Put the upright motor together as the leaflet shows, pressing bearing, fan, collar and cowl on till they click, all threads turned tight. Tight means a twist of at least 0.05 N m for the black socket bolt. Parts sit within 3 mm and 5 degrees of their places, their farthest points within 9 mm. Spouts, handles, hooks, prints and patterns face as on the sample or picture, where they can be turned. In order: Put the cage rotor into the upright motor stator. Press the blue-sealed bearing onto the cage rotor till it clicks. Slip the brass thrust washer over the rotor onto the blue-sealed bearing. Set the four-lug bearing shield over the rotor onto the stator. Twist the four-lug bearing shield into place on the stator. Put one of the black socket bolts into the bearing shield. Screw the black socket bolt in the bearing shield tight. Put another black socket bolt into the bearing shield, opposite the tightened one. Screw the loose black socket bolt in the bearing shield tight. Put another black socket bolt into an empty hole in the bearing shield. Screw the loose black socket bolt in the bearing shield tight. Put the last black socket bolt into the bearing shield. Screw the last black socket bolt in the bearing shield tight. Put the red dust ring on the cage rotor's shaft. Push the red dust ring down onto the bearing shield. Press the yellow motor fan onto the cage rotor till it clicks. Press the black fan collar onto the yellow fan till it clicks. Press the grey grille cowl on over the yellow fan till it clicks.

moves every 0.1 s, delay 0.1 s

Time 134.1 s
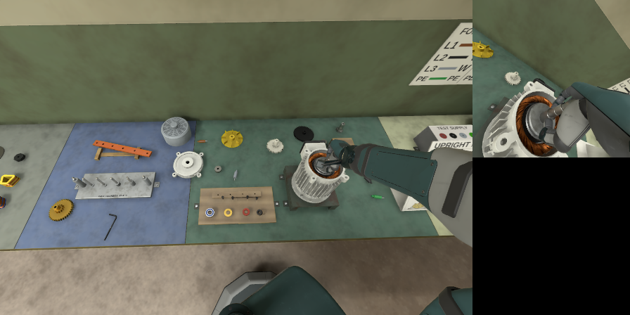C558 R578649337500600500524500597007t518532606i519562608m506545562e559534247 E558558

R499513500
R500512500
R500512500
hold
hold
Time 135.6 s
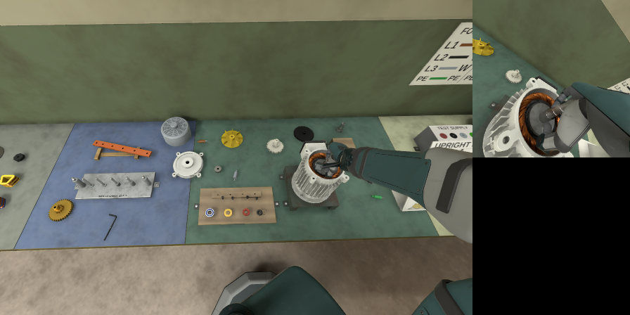C558 R578651336500600499524501597020t517522606i517571608m506543570e559535249 E558558

R499459500
R497451500
R488452499500498500500
R476460498500495500500
R462482495499492500500
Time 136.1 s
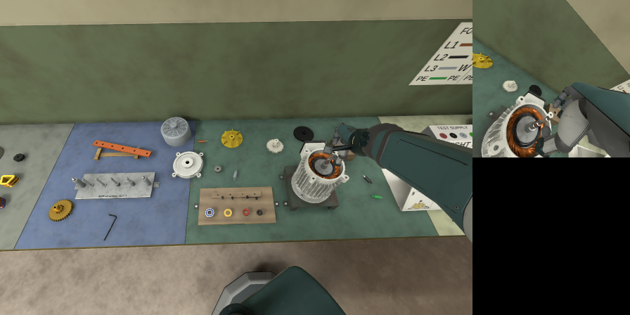C558 R574629336500600500522500598027t516518607i517576608m506543574e555529236 E558558

R452504493499490500500
R448519491500489500500
R448524489500489500500
R449526487500489500500
R450528487500489501500
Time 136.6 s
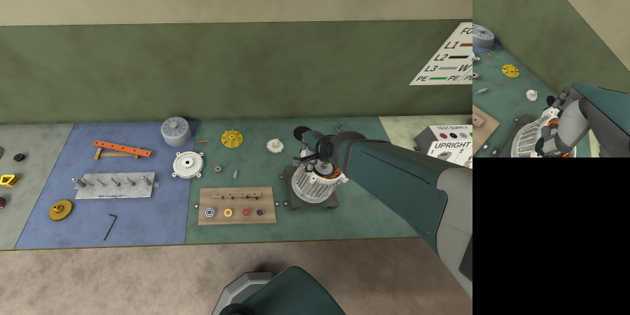C558 R550633331501600500503500600027t516518607i517576608m506543574e550527232 E558558

R451529487500489501500
R451529487500489500500
R451530487500488500500
R451530487500489501500
R451530487500489501500
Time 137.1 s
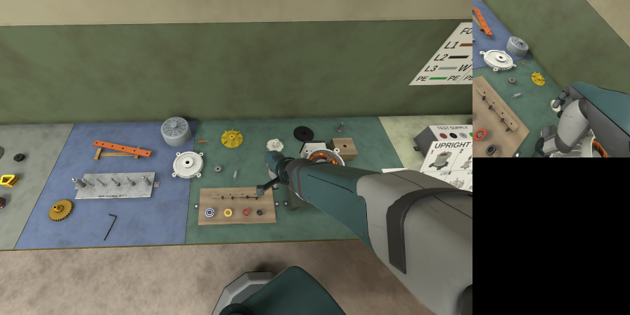C558 R525649324501600500482501598027t516518607i517576608m506543574e544530239 E558558

R451530486500488500500
R452531486500488500500
R452531487500489501500
R453531487500489501500
R453532487500489501500
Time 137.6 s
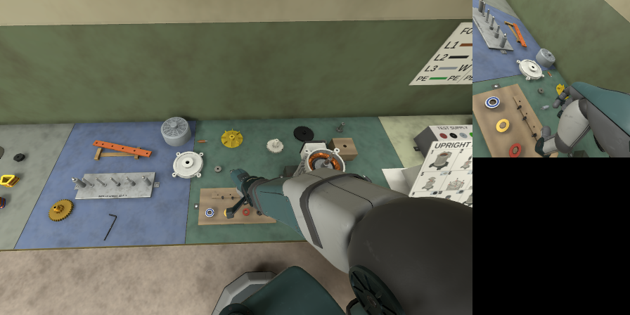C558 R501665318501600500462501592027t516518607i517576608m506543574e533536249 E558558

R454534487500490501500
R457536487500491501500
R463537489500492501500
R470536491500493500500
R480529494500496500500
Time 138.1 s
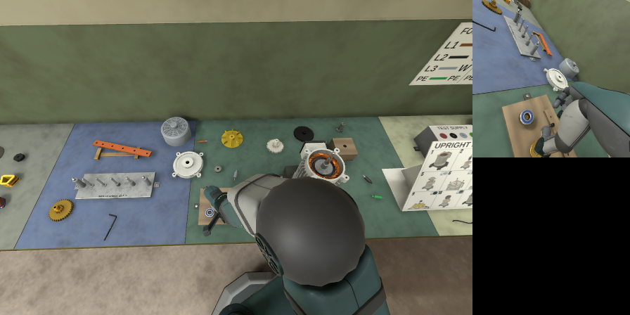C558 R480684312501600499447501585027t516518607i517576608m506543574e518548260 E558558

R489520496500498501500
R495510498
hold
R500500499
hold
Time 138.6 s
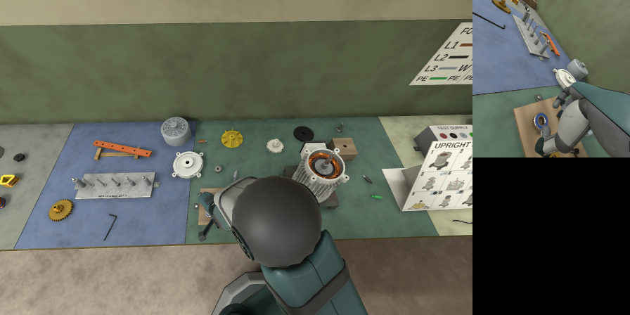C558 R476691311500600499444501583027t516518607i517576608m506543574e512556264 E558558

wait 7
R501501501
hold
hold
hold
R500505500501500500500
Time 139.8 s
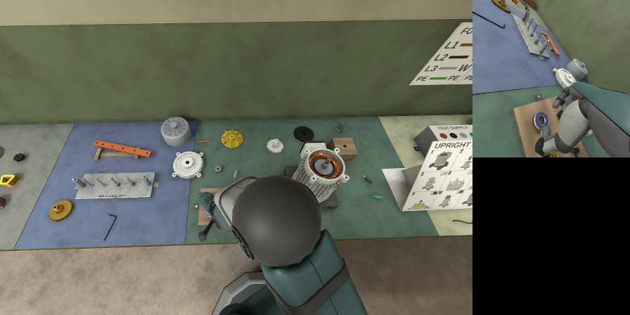C558 R476692311500600499444501583027t516518607i517576608m506543574e512556264 E558558

R501510500
R501512500
R500512499500500500500
R500511499
R500510500
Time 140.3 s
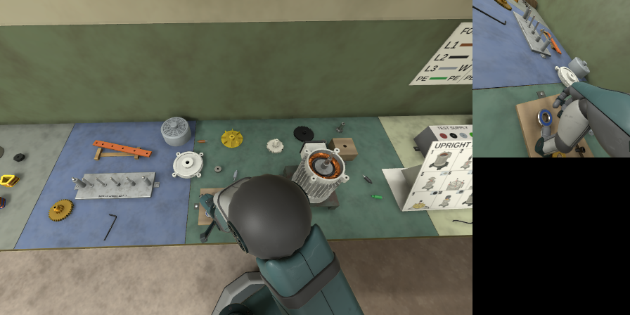C558 R476696311500600500444500583027t516518607i517576608m506543574e510560266 E558558

hold
hold
hold
hold
Rt500505500i500495500
hold
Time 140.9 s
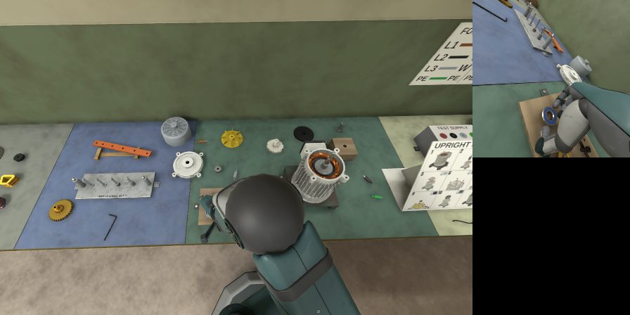C558 R476699311500600500444500583027t516518607i517576608m506543574e509562268 E558558

Ri500495500
Ri501495500
Ri501495500
Rt500497500i500499500
Rt500501499i500497498m500500499
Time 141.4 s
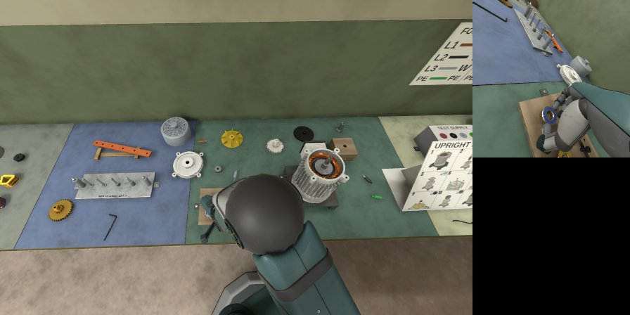C558 R476699311500600500444500583019t516522607i517569608m506543574e509562268 E558558

Rt501507498i501493497m500500497
Rt501510497i502491496
Rm500500497
Rt501511497i502489497m500500497
Ri501489496m500500497
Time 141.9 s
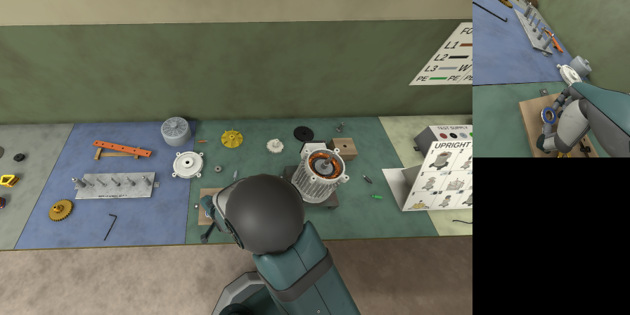C558 R476699311500600500444500583017t517523606i518567607m506543571e509562268 E558558

Rm500500497
Rm500500497
R500497500
R500493500m500500497
R501487500
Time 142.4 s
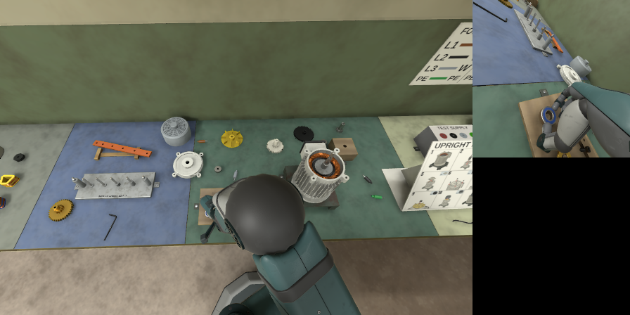C558 R476698311500600500444500583016t517524607i517567608m506543566e510561267 E558558

R503483500
R507477502500502500500m500501499
R513472504500503500500
R522468506500505500500
R530465508500507500500
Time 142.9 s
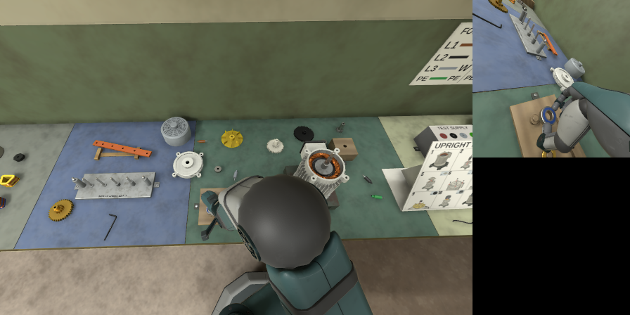C558 R479688311500600500446500584017t517524607i517567608m506544563e514553263 E558558

R536465509500508500500
R540466510500509500500
R543467511500510500500
R544468512500511500500
R545469513499511499500
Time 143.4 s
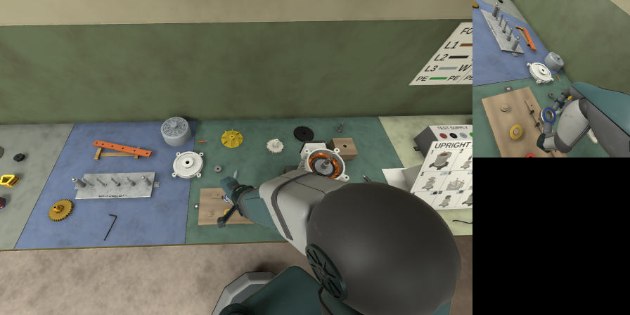C558 R498670316500600501460499592017t517524607i517567608m506544563e529539253 E558558

R546470513499511499500
R546469513500511499500
R546470512500511499500
R547470512500511499500
R547470513500511500500
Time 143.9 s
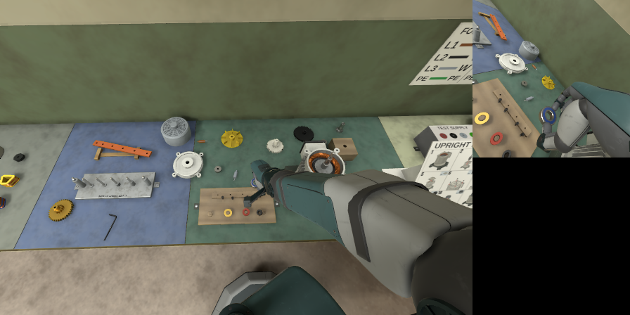C558 R520654322500600500479500598017t517524607i517567608m506544563e542531242 E558558

R547471513500511500500
R548471513500511499500
R549471513500511499500
R549472512500511499500
R549474512500511499500
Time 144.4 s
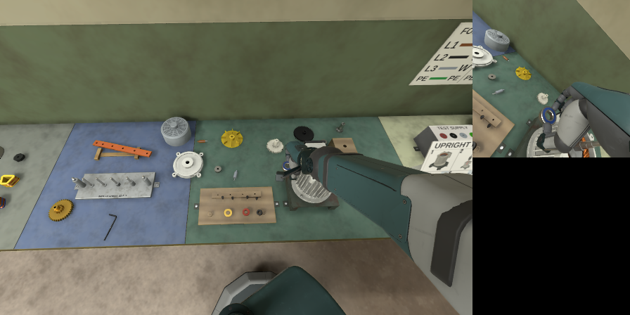C558 R544638329500600500500500600017t517524607i517567608m506544563e549528233 E558558

R548476512500510499500
R546481511500510499500
R543487509501509500500
R537496507501507499500
R530503505500506499500
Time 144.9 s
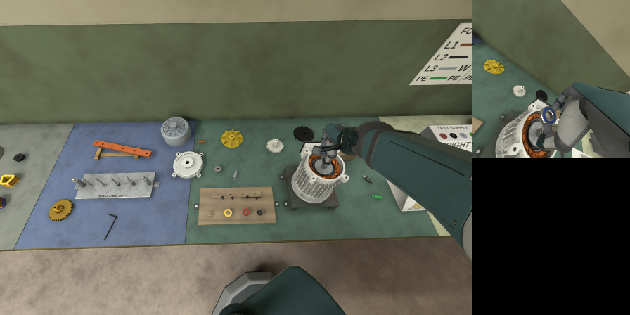C558 R568627335500600500518500598017t517524607i517567608m506544563e553527232 E558558

R520508504
R511509502500502500500
R505506500
hold
hold
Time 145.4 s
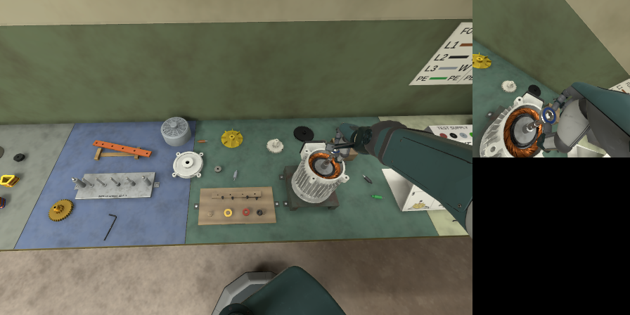C558 R577630336500600500524500597017t517524607i517567608m506544563e556529236 E558558

hold
hold
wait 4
R501505500t502517493i503483492
R502511500t503523489i505478488
R502515500i505477487
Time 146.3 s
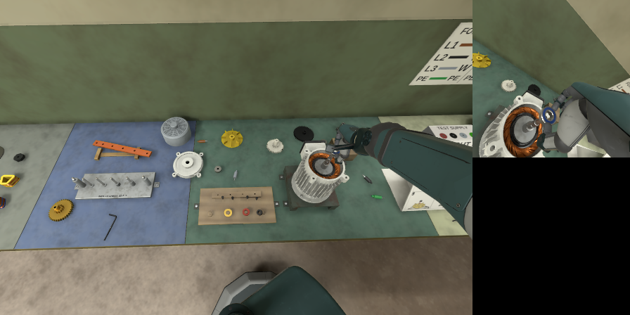C558 R577631336500600500524500597017t517524607i517567608m506544563e556529237 E558558

R501516500t503525488i505476487
R501516500m500501499
R500517500
R500516500
R500516500
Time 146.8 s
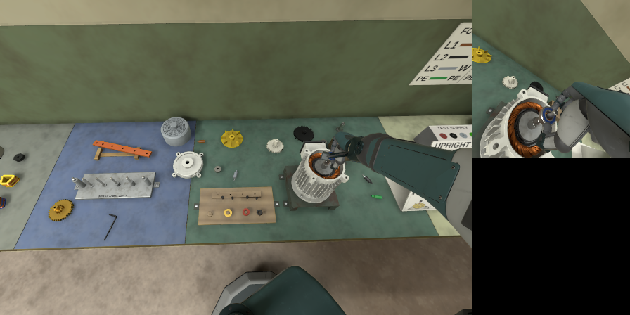C558 R577640337500600500524500597017t517524607i517567609m506545563e557531241 E558558

R500515500
R500514500
R501512500
R501509500
R500507500
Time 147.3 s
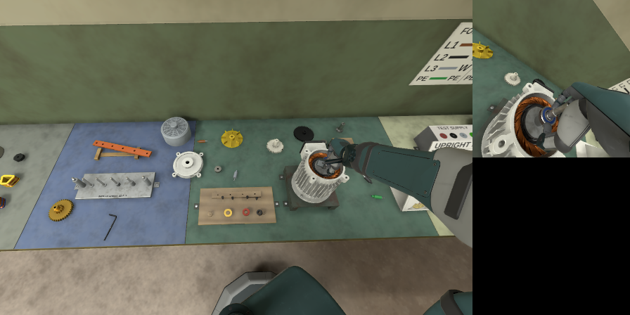C558 R578647337500600500524500597017t517524607i517567609m506545562e558533246 E558558

R500509500500500500500
R501511500
R501514500i505475485
hold
R501513500
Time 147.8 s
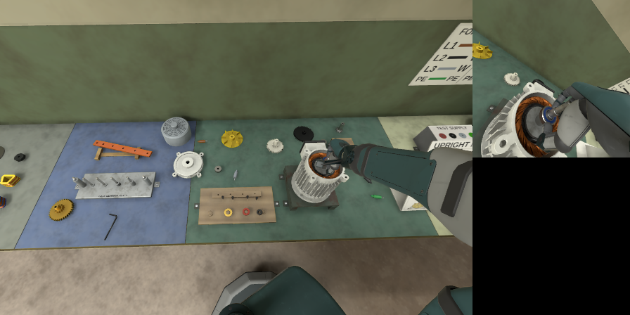C558 R578648337501600501524499597017t517524606i517568608m506545562e559534248 E558558

Rt502524490
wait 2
R501508500
R501504500
R501500500499500500500
R501497500
